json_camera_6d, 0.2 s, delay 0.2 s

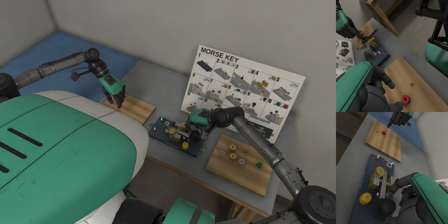R 108 80 930, -1 62 78, -70 -56 44, 17, tips 5 25 125, 27 69 126, 7 45 70, -10 42 62, -21 41 56. L -228 -36 1034, -1 64 77, -80 -46 38, 17, tips 16 -25 125, 15 -69 125, 7 -44 74, -10 -40 66, -21 -39 59. Base. Camera 849, 1 -64 -77
{"right": {"position": [0.108, 0.080, 0.930], "rotation": [-0.713, 0.547, -0.438, -0.701, -0.562, 0.439], "gripper": 0.017, "thumb": [0.005, 0.025, 0.125], "index": [0.027, 0.069, 0.126], "middle": [0.007, 0.045, 0.070], "ring": [-0.010, 0.042, 0.062], "little": [-0.021, 0.041, 0.056]}, "left": {"position": [-0.228, -0.036, 1.034], "rotation": [-0.600, 0.610, -0.518, -0.800, -0.464, 0.381], "gripper": 0.017, "thumb": [0.016, -0.025, 0.125], "index": [0.015, -0.069, 0.125], "middle": [0.007, -0.044, 0.074], "ring": [-0.010, -0.040, 0.066], "little": [-0.021, -0.039, 0.059]}, "base": [0.000, 0.000, 0.000]}

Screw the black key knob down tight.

{"right": {"position": [0.108, 0.080, 0.930], "rotation": [-0.713, 0.547, -0.438, -0.701, -0.562, 0.439], "gripper": 0.000, "thumb": [0.006, 0.042, 0.123], "index": [0.027, 0.053, 0.123], "middle": [0.006, 0.045, 0.070], "ring": [-0.010, 0.042, 0.062], "little": [-0.022, 0.041, 0.056]}, "left": {"position": [-0.228, -0.036, 1.034], "rotation": [-0.600, 0.610, -0.518, -0.800, -0.464, 0.381], "gripper": 0.017, "thumb": [0.016, -0.026, 0.125], "index": [0.015, -0.068, 0.125], "middle": [0.006, -0.044, 0.074], "ring": [-0.010, -0.040, 0.065], "little": [-0.021, -0.039, 0.059]}, "base": [0.000, 0.000, 0.000]}
